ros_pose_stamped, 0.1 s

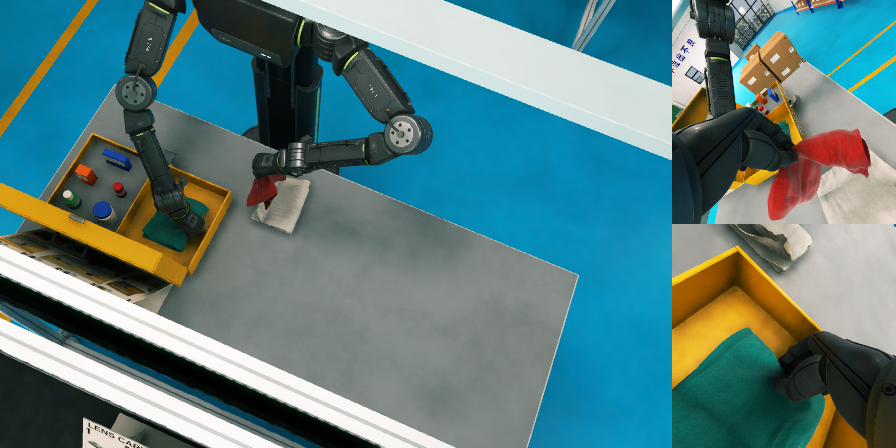R 491 -41 29, 0 -41 -91, 0 91 -41, 4, tips 14 33 103, 20 49 105, 5 49 104, -8 34 50, -18 34 44. L 320 138 227, 0 -4 -100, -11 99 -4, 0, tips 15 -33 105, 19 -46 106, 7 -44 104, -8 -36 47, -18 -35 43. Base. Camera 1027 550 1894, -36 -10 -93, -40 91 6
right_pose: {position: {x: 0.4908, y: -0.0408, z: 0.0289}, orientation: {x: 0.000, y: 0.978, z: -0.209, w: 0.000}}
right_gripper: {position: 0.0036}
right_thumb: {thumb_x: 0.0142, thumb_y: 0.0325, thumb_z: 0.1030}
right_index: {index_x: 0.0196, index_y: 0.0486, index_z: 0.1051}
right_middle: {middle_x: 0.0054, middle_y: 0.0488, middle_z: 0.1045}
right_ring: {ring_x: -0.0080, ring_y: 0.0343, ring_z: 0.0495}
right_little: {little_x: -0.0184, little_y: 0.0342, little_z: 0.0443}
left_pose: {position: {x: 0.3197, y: 0.1378, z: 0.2268}, orientation: {x: -0.057, y: 0.998, z: -0.021, w: 0.001}}
left_gripper: {position: 0.0000}
left_thumb: {thumb_x: 0.0153, thumb_y: -0.0328, thumb_z: 0.1054}
left_index: {index_x: 0.0191, index_y: -0.0459, index_z: 0.1057}
left_middle: {middle_x: 0.0073, middle_y: -0.0441, middle_z: 0.1043}
left_ring: {ring_x: -0.0084, ring_y: -0.0355, ring_z: 0.0472}
left_little: {little_x: -0.0184, little_y: -0.0353, little_z: 0.0428}
base: {forward: 0.0000, left: 0.0000, turn_left: 0.000}

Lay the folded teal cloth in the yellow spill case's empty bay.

right_pose: {position: {x: 0.4911, y: -0.0395, z: 0.0309}, orientation: {x: 0.000, y: 0.978, z: -0.209, w: 0.000}}
right_gripper: {position: 0.0357}
right_thumb: {thumb_x: 0.0125, thumb_y: 0.0142, thumb_z: 0.1041}
right_index: {index_x: 0.0197, index_y: 0.0643, index_z: 0.1051}
right_middle: {middle_x: 0.0054, middle_y: 0.0627, middle_z: 0.1050}
right_ring: {ring_x: -0.0081, ring_y: 0.0339, ring_z: 0.0518}
right_little: {little_x: -0.0179, little_y: 0.0333, little_z: 0.0481}
left_pose: {position: {x: 0.3197, y: 0.1378, z: 0.2269}, orientation: {x: -0.057, y: 0.998, z: -0.020, w: 0.001}}
left_thumb: {thumb_x: 0.0158, thumb_y: -0.0585, thumb_z: 0.0937}
left_index: {index_x: 0.0170, index_y: -0.0340, index_z: 0.1007}
left_middle: {middle_x: 0.0047, middle_y: -0.0348, middle_z: 0.0994}
left_ring: {ring_x: -0.0085, ring_y: -0.0355, ring_z: 0.0473}
left_little: {little_x: -0.0178, little_y: -0.0345, little_z: 0.0426}
base: {forward: -0.0001, left: 0.0001, turn_left: 0.000}
